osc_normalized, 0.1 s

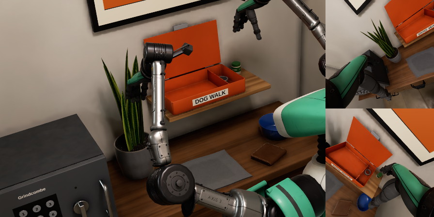R 597 -165 476, 0 0 -100, 100 0 0, 96, tips 15 -12 123, 21 106 124, 4 106 125, -13 107 122, -28 104 102. L 467 318 430, 0 0 -100, -100 0 0, 96, tips 15 12 123, 21 -106 124, 4 -106 125, -13 -107 122, -28 -104 102. Base. Camera -599 876 1075, 76 -43 -48, -54 -84 -11

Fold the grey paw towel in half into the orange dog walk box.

[0.000, 0.000, 0.000, 0.000, 0.000, 0.000, -1.00, 0.000, 0.000, 0.000, 0.000, 0.000, 0.000, 0.000, 0.000, 0.000, 0.000, 0.000, 0.000, 0.000, 0.000, 0.000, 0.000, 0.000, 0.000, 0.000, 0.000, 0.000, -1.00, 0.000, 0.000, 0.000, 0.000, 0.000, 0.000, 0.000, 0.000, 0.000, 0.000, 0.000, 0.000, 0.000, 0.000, 0.000, 0.083, 0.115, -0.017]
